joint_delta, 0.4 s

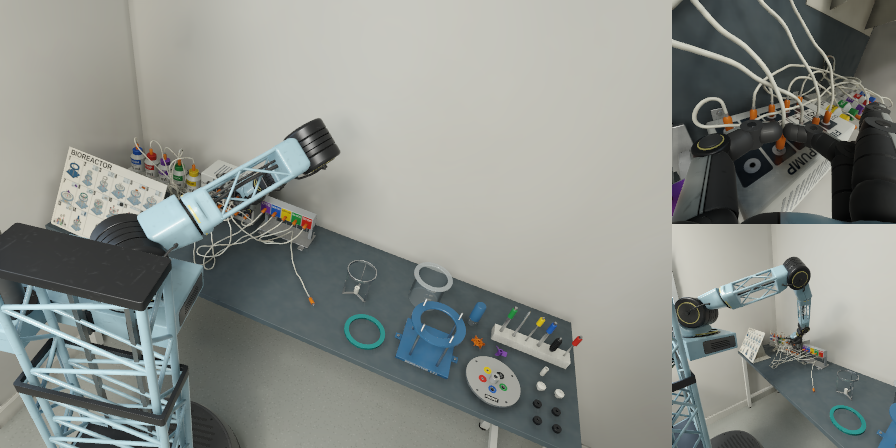R joints 46 67 44 98 4 24 -107, 779 1 926, 24 62 -75, 11 75 65, 0, tips 0 -14 159, 30 110 169, 0 9 160, -30 106 170. Torso joints 649. Base. Camera -588 -432 2015, 78 1 -62, 15 -97 17

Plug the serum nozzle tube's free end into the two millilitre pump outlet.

R492507498472498515502501t500510494i500505496m500485491r500503498 B500500500
